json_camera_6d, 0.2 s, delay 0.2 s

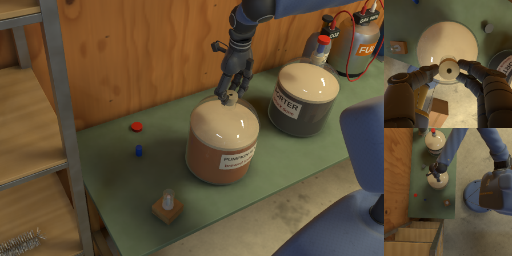R 117 -101 1294, -7 69 72, 63 -53 57, 34, tips 0 -29 175, 15 28 177, -15 27 177. Camera 1844, 9 -70 -71
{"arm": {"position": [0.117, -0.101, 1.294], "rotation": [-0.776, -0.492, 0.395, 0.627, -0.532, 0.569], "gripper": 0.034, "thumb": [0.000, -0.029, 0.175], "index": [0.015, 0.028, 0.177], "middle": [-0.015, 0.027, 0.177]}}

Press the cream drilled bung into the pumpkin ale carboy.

{"arm": {"position": [0.118, -0.101, 1.294], "rotation": [-0.777, -0.493, 0.392, 0.625, -0.531, 0.572], "gripper": 0.039, "thumb": [0.000, -0.032, 0.176], "index": [0.015, 0.032, 0.178], "middle": [-0.015, 0.031, 0.178]}}
